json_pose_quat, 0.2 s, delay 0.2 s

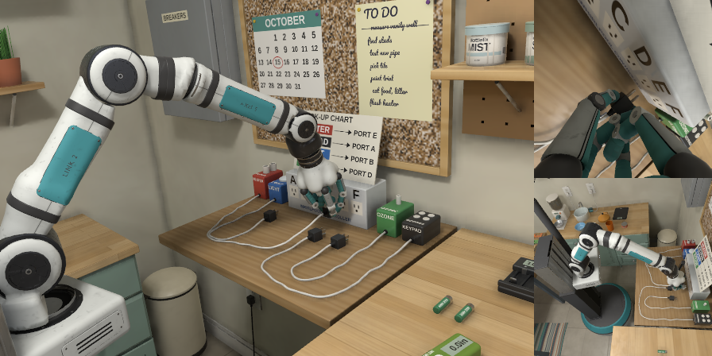R 677 -272 66, 37 -7 -93, -21 -98 0, 19, tips 0 -23 152, -20 7 93, 8 12 148, -8 12 148, 13 4 122. Camera -284 -790 522, 77 56 -32, 56 -82 -10
{"arm": {"position": [0.677, -0.272, 0.066], "rotation": [0.018, 0.976, -0.103, 0.189], "gripper": 0.019, "thumb": [0.000, -0.023, 0.152], "index": [-0.020, 0.007, 0.093], "middle": [0.008, 0.012, 0.148], "ring": [-0.008, 0.012, 0.148], "little": [0.013, 0.004, 0.122]}}

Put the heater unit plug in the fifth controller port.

{"arm": {"position": [0.695, -0.276, 0.066], "rotation": [0.005, 0.977, -0.100, 0.191], "gripper": 0.004, "thumb": [0.000, -0.010, 0.146], "middle": [0.005, 0.005, 0.145], "ring": [-0.005, 0.004, 0.144], "little": [0.014, 0.004, 0.121]}}
